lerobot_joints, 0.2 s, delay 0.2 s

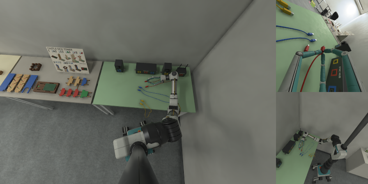R joints 18 27 17 81 89 -98 -11, 573 -295 70, 29 88 -38, 91 -12 40, 8, tips 0 -8 200, 12 7 200, -5 8 200. Torso joints 397. Base. Camera 47 -26 1098, 38 -11 -92, -28 -96 0
{"j1.pos": 18.4, "j2.pos": 27.5, "j3.pos": 17.0, "j4.pos": 81.2, "j5.pos": 89.0, "j6.pos": -97.8, "j7.pos": -11.3, "grip.pos": 5, "thumb_x.pos": 0.0, "thumb_y.pos": -7.6, "thumb_z.pos": 199.6, "index_x.pos": 12.2, "index_y.pos": 7.3, "index_z.pos": 200.2, "middle_x.pos": -5.2, "middle_y.pos": 7.6, "middle_z.pos": 199.8, "t1.pos": 396.8, "forward.pos": 0.0, "left.pos": 0.0, "turn_left.pos": 0.0}

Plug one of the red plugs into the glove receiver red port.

{"j1.pos": 9.9, "j2.pos": 27.8, "j3.pos": 25.9, "j4.pos": 91.1, "j5.pos": 90.5, "j6.pos": -93.1, "j7.pos": 9.1, "grip.pos": 0, "thumb_x.pos": 0.0, "thumb_y.pos": -2.9, "thumb_z.pos": 198.5, "index_x.pos": 12.1, "index_y.pos": 7.4, "index_z.pos": 200.3, "middle_x.pos": 0.7, "middle_y.pos": -0.2, "middle_z.pos": 196.9, "t1.pos": 396.6, "forward.pos": 0.0, "left.pos": -0.1, "turn_left.pos": 0.0}
